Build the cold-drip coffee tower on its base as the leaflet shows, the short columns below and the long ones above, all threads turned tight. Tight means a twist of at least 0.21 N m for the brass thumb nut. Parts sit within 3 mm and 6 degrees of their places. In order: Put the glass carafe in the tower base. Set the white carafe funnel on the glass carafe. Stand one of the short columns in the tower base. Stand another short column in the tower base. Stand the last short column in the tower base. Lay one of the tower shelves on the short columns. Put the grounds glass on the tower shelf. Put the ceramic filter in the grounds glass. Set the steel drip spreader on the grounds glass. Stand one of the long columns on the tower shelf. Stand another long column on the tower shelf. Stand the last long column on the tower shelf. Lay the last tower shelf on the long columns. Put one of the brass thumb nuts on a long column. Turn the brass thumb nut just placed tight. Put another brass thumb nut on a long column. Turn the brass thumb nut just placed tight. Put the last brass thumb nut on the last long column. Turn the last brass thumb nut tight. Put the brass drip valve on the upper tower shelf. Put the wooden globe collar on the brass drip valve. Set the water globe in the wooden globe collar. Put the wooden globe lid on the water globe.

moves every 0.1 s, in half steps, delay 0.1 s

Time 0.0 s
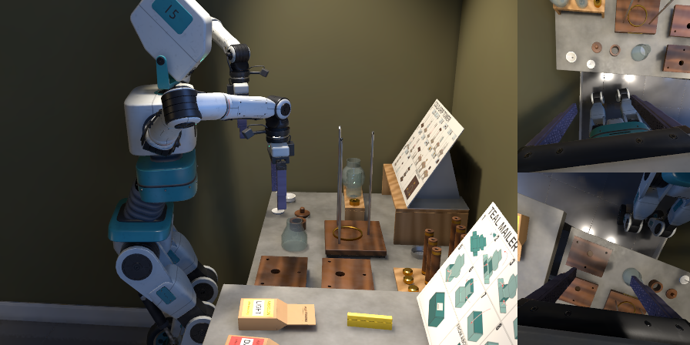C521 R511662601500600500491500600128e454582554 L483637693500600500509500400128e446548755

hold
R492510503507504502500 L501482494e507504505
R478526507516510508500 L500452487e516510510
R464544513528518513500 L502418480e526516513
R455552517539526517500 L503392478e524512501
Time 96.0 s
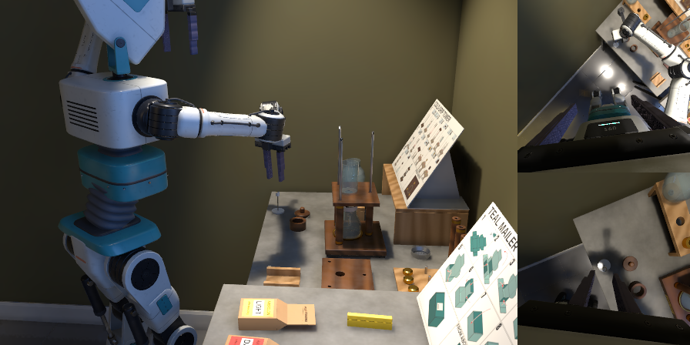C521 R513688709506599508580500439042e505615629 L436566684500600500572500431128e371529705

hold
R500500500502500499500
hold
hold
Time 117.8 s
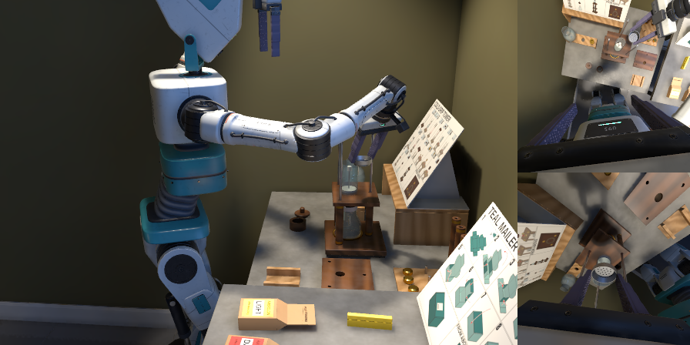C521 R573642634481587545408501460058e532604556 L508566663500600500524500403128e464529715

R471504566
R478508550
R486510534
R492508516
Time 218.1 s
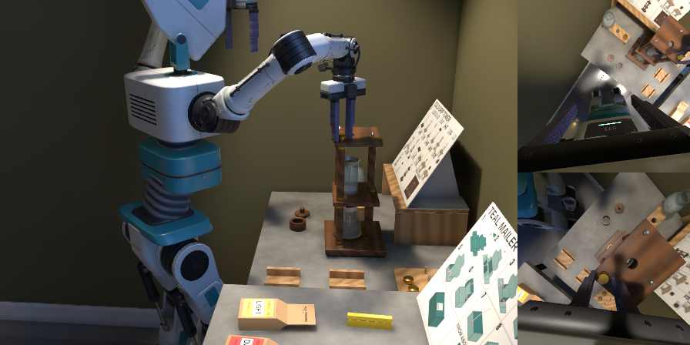C521 R560626628500600500575500566039e522555564 L486566690500600500561500421128e424529720

R498500501500382500500
R500500500500382500500
R500500500500380500500
R500500500500380500500
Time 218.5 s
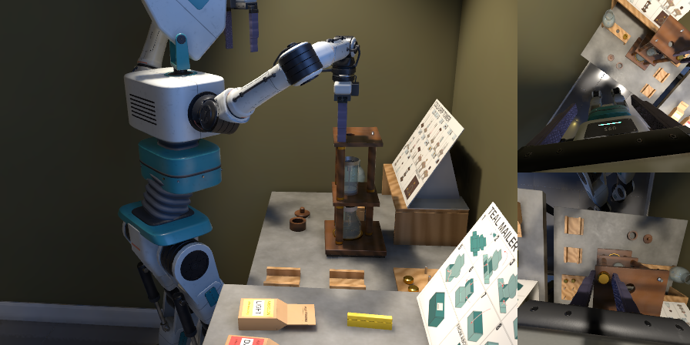C521 R560626629500600500495500600039e526561562 L486566690500600500561500421128e424529720

R500500500499382498500
R500500500500382500500
R500500500500382500500
R500502500500382500500
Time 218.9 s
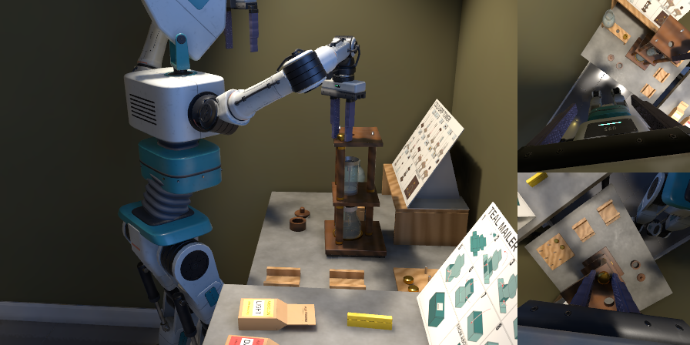C521 R560626629500600500419500559039e528565561 L486566690500600500561500421128e424529720

R500502500500382500500
R500500500500382500500
R500500500500382500500
R500500500500380500500e509518498
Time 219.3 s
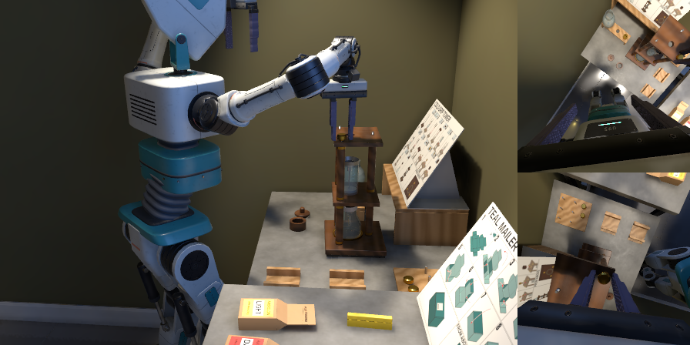C521 R560626629499600500404499474039e529568561 L486566690500600500561500421128e424529720

R500500500502380499500
R500500500502382499500
R500500500499382498500
R500500500499382498500
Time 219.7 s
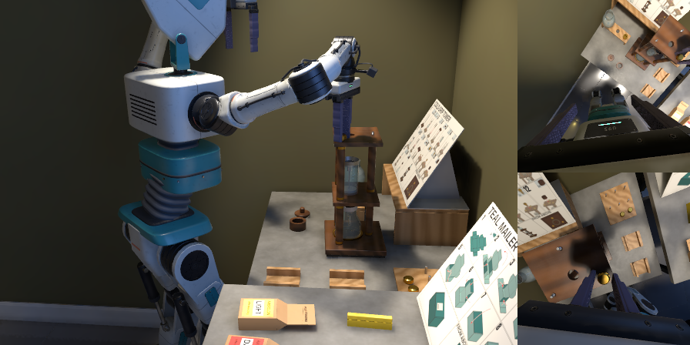C521 R560626628500600500460500408039e531571560 L486566690500600500561500421128e424529720

R500500500500390500477
R500500500500430500500
hold
hold
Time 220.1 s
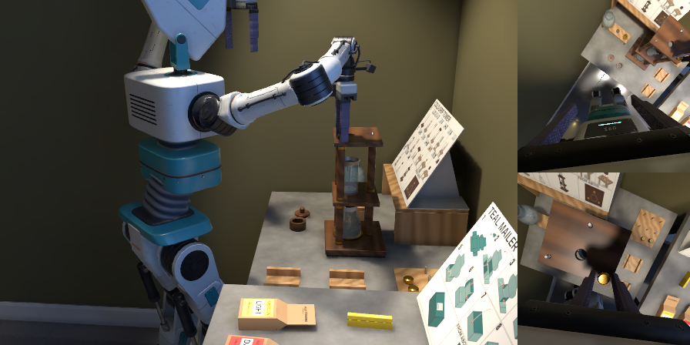C521 R560626629500600500513500401031e531571560 L486566690500600500561500421128e424529720

hold
hold
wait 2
R500500500500550500500e502504499
R500500500500598500500
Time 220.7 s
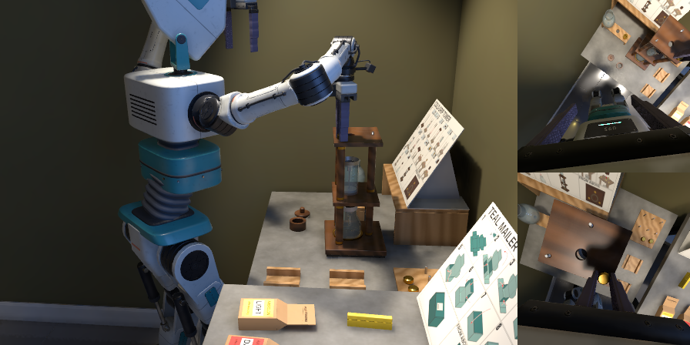C521 R560626629500600500498500400027e531572560 L486566690500600500561500421128e424529720

R500500500500616500500
R500500500500618500500
R500500500500620500500
R500500500500620500500
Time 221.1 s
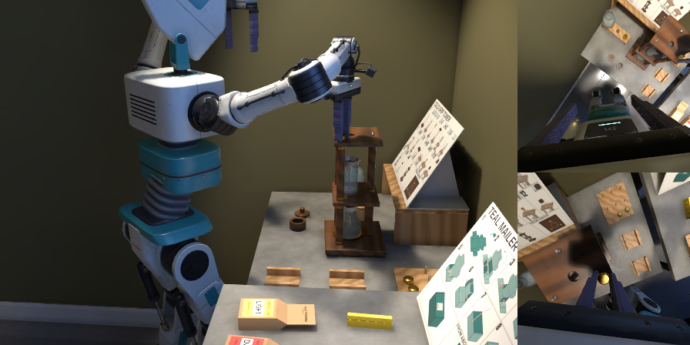C521 R560626629500600500421500439027e530569561 L486566690500600500561500421128e424529721

R500500500500618500500e496494498
R500500500500618500500
R500500500500618500500
R500500500500618500500
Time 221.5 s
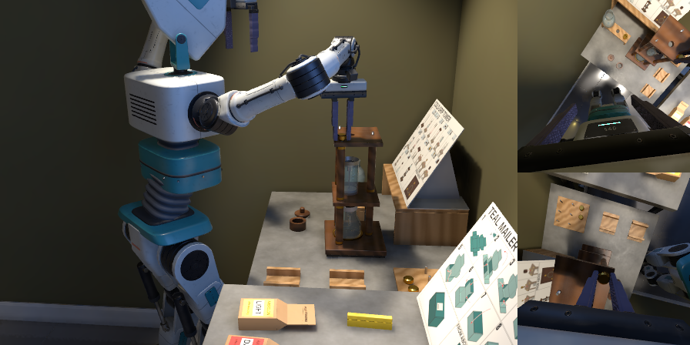C521 R560626629500600500403500523027e529566561 L486566690500600500561500421128e424529721

R500500500500620500500
R500500500500620500500
R500500500500618500500e493488501
R500500500500618500500
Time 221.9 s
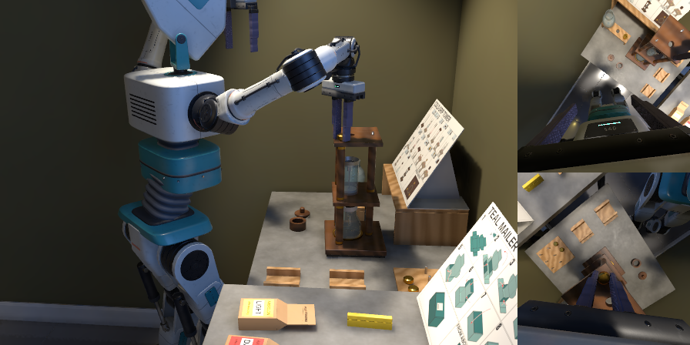C521 R560626629500600500457500590027e527563561 L486566690500600500561500421128e424529721

R500500500500618500500
R500500500500620500500
R500500500500620500500
R500500500500618500500
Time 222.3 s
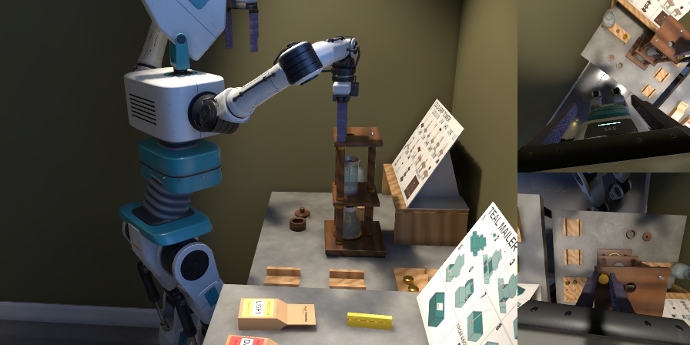C521 R560626629500600500544500590027e524558563 L486566690500600500561500421128e424529721

R500500500500618500500
R500500500500618500500
R500500500500618500500
R500500500500610500512
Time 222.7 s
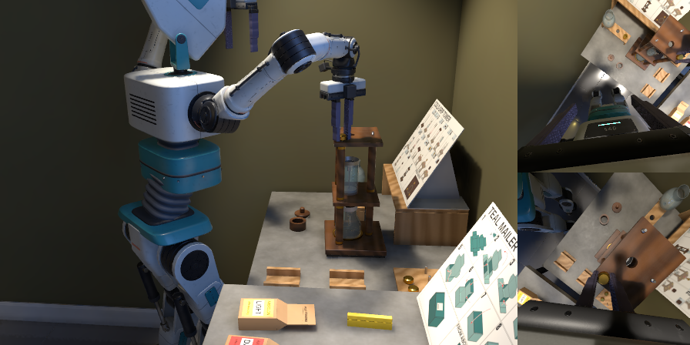C521 R560626629500600500597500523027e520551565 L486566690500600500561500421128e424529721

R500500500500570500500
hold
R500500500500504500500
R502500499500492500500
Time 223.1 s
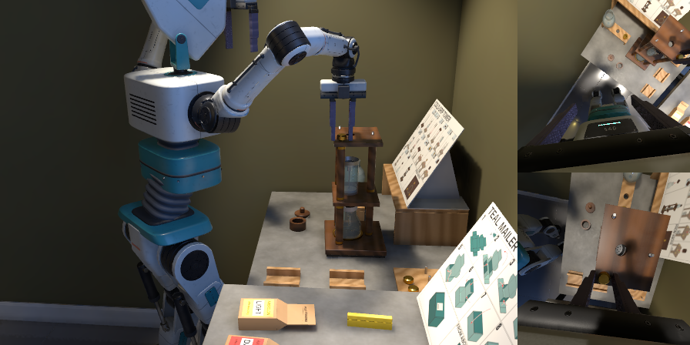C521 R560626629500600500600500491039e518548567 L486566690500600500561500421128e424529721

R500500500500450500500
R500500500500404500500
R500502500500384500500
R500500500500382500500
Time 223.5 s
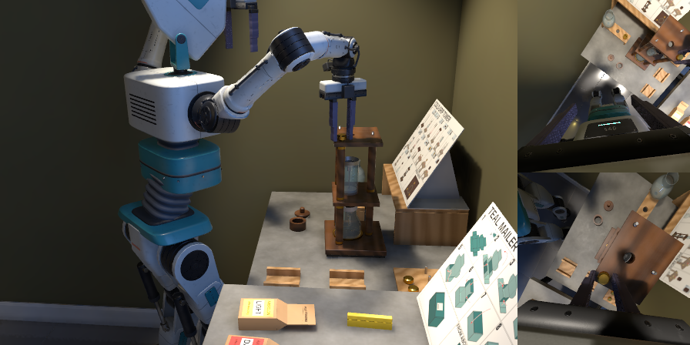C521 R560626629500600500588500548039e521553564 L486566690500600500561500421128e424529721

R500500500500382500500
R500500500499382498500
R500500500499382498500
R500500500500382500500
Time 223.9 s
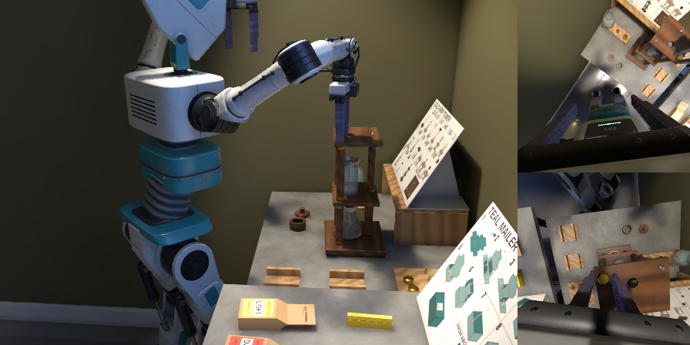C521 R560626629500600500517500599039e525560562 L486566690500600500561500421128e424529721

R500502500500382500500
R500500500500382500500
R500500500499380498500
R500500500499380498500
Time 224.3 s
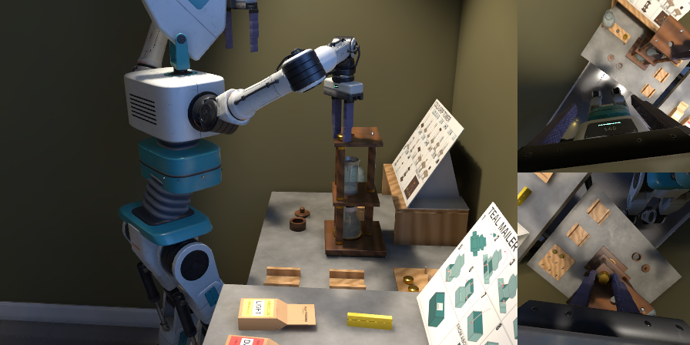C521 R560626629500600501434500575039e527564561 L486566690500600500561500421128e424529721

R500500500498382501500e512520499
R500500500498382501500
R500502500500382500500
R500500500502382499500
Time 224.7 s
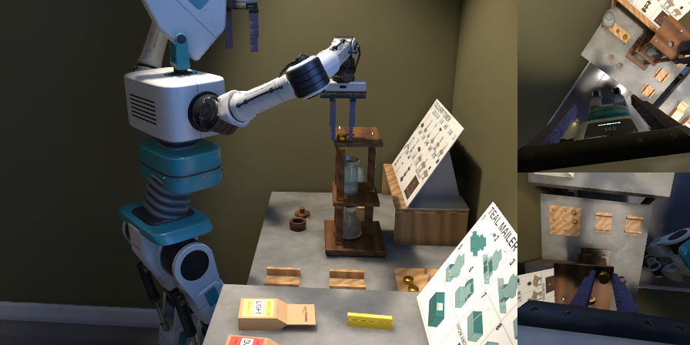C521 R560627629500600500400500495039e529568561 L486566690500600500561500421128e424529721

R500500500500382500500
R500500500499382498500
R500500500500382500500
R500500500500380500500e506518495
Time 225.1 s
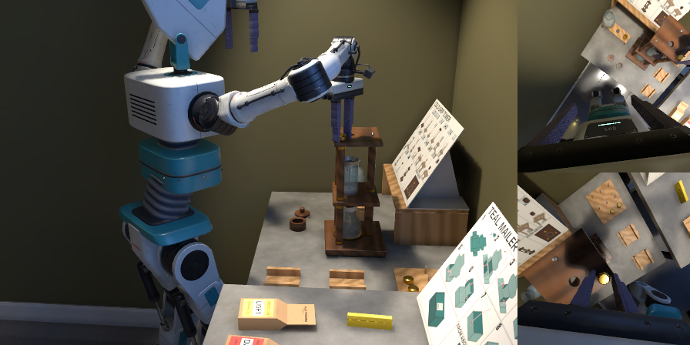C521 R560627629500600500441500419039e530570561 L486566690500600500561500421128e424529721

R500500500502380499500
R500500500500390500477
R500500500500432500500
R500500500500476500500
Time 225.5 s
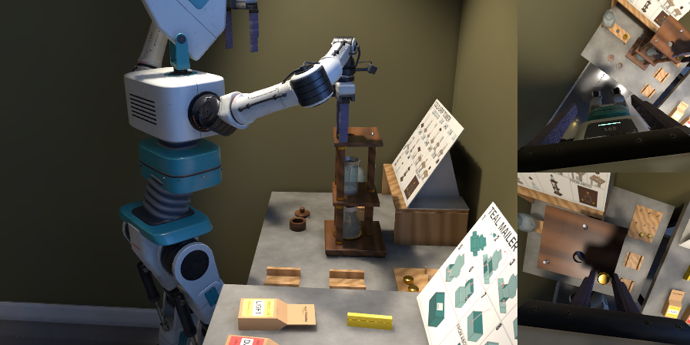C521 R560626629500600500511500401028e531572560 L486566690500600500561500421128e424529721

hold
hold
R500500500
R500500500500500500500
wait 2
R500500500500550500500
R500500500500600500500
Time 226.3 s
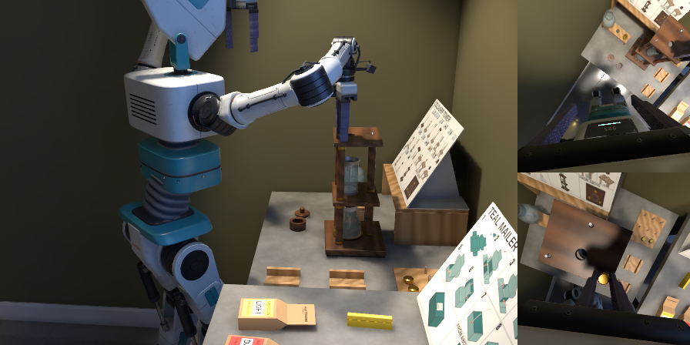C521 R560626629500600500498500400027e531572560 L486566690500600500561500421128e424529721

R500500500500616500500e497494500
R500500500500618500500
R500500500500620500500
R500500500500618500500
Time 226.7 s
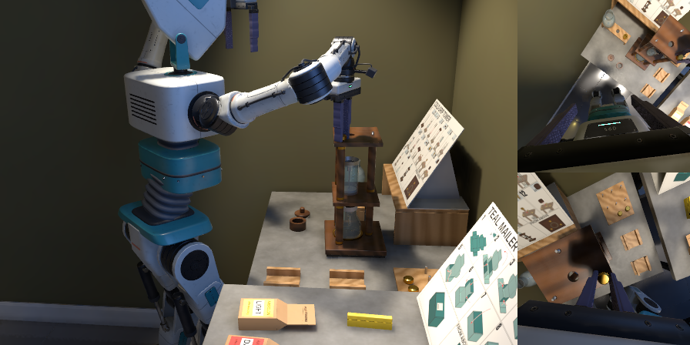C521 R560627629500600500421500439027e530570560 L486566690500600500561500421128e424529721

R500500500500618500500
R500500500500618500500e496492501
R500500500500618500500
R500500500500620500500
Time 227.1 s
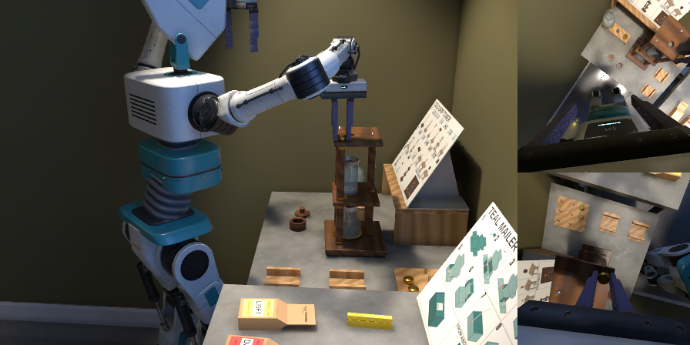C521 R560627628500600500403500523027e529567561 L486566690500600500561500421128e424529721

R500500500500620500500
R500500500500618500500
R500500500500618500500
R500500500500620500500e492486503
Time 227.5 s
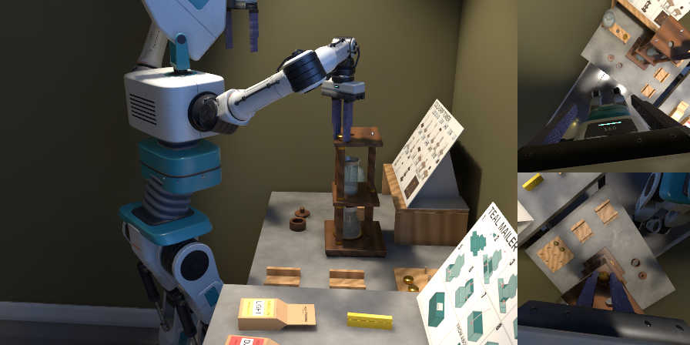C521 R560627629500600500457500590027e527563561 L486566690500600500561500421128e424529720

R500500500500620500500
R500500500500618500500
R500500500500618500500
R500500500500618500500
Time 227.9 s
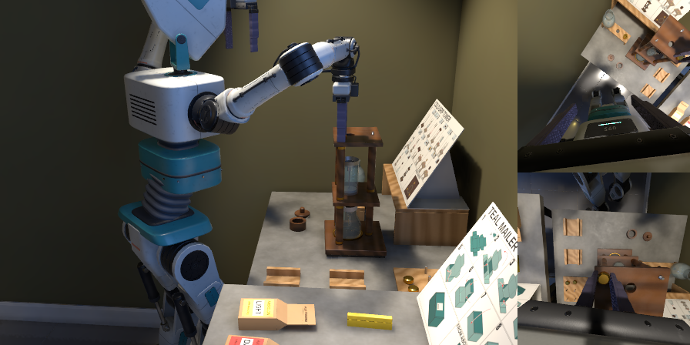C521 R560627629500600500544500590027e524558563 L486566690500600500561500421128e424529720

R500500500500618500500
R500500500500618500500
R500500500500620500500
R500500500500612500512
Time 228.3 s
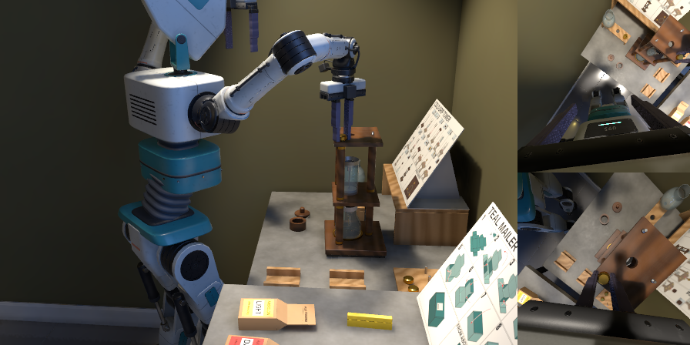C521 R560627629500600500598500522027e520551565 L486566690500600500561500421128e424529720

R502500499500568500500
R500500500500524500500
hold
R500500500500492500500
